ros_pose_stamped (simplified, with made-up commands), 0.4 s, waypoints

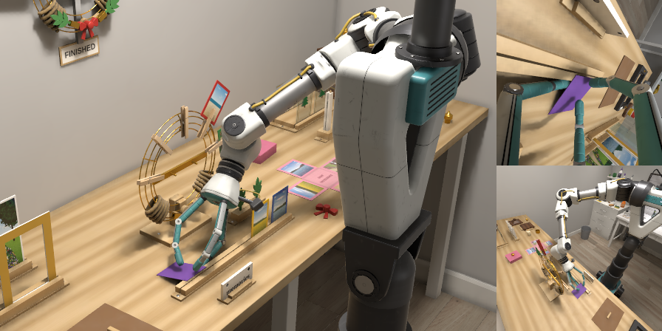R 456 -96 29, -7 72 -69, 15 69 71, 36, tips 0 -24 200, 21 12 199, -21 12 199. Base. Camera -356 941 938, 49 -75 -46, -83 -56 2
pose: {position: {x: 0.4562, y: -0.0960, z: 0.0286}, orientation: {x: -0.055, y: -0.918, z: -0.389, w: 0.059}}
gripper: {position: 0.0356}
thumb: {thumb_x: 0.0000, thumb_y: -0.0241, thumb_z: 0.1997}
index: {index_x: 0.0210, index_y: 0.0123, index_z: 0.1995}
middle: {middle_x: -0.0209, middle_y: 0.0123, middle_z: 0.1993}
base: {forward: 0.0000, left: 0.0000, turn_left: 0.000}

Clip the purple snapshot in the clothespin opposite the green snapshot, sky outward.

pose: {position: {x: 0.4566, y: -0.0887, z: 0.0284}, orientation: {x: -0.056, y: -0.918, z: -0.389, w: 0.059}}
gripper: {position: 0.0358}
thumb: {thumb_x: 0.0000, thumb_y: -0.0245, thumb_z: 0.1996}
index: {index_x: 0.0210, index_y: 0.0124, index_z: 0.1994}
middle: {middle_x: -0.0212, middle_y: 0.0123, middle_z: 0.1993}
base: {forward: 0.0001, left: -0.0002, turn_left: 0.000}
